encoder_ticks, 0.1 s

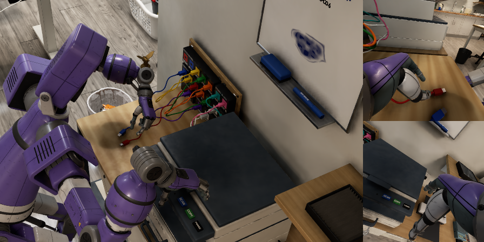R joints 63 87 30 99 -89 115 -172, 341 -482 459, 0 0 -100, 100 0 0, 96, tips 15 -12 123, 21 106 124, 4 106 125, -13 107 122. L joints 88 51 -74 80 126 -77 -44, 427 170 56, -60 -20 -77, -31 95 -1, 14, tips 14 -26 124, 15 -68 125, 6 -43 74, -10 -40 66. Torso joints 363. Base. Camera -61 -1308 1675, 30 64 -71, 92 -38 4
2764,3041,2388,3172,1037,3354,94,96,15,-12,123,21,106,124,4,106,125,-13,107,122,3052,2632,1201,2957,3478,1176,1550,14,14,-26,124,15,-68,125,6,-43,74,-10,-40,66,363,0,0,2048

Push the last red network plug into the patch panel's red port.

2763,3041,2388,3172,1037,3355,93,96,15,-12,123,21,106,124,4,106,125,-13,107,122,3038,2612,1196,2934,3470,1165,1526,14,15,-27,124,15,-68,125,6,-43,75,-10,-40,65,364,0,0,2048
